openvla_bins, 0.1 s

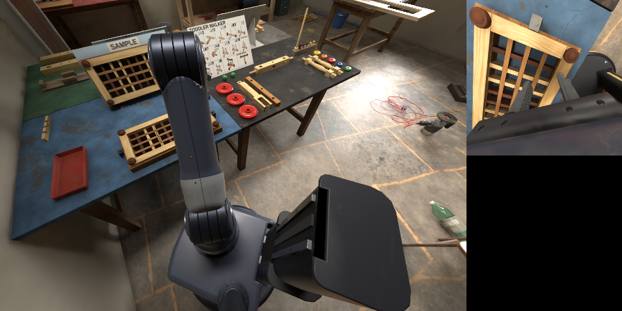R -160 -207 801, 0 57 82, 94 27 -19, 50. Base. Head -70 56. Camera 664, 0 -56 -83

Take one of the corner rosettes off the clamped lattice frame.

128 128 128 128 128 128 115 147 140 115 128 128
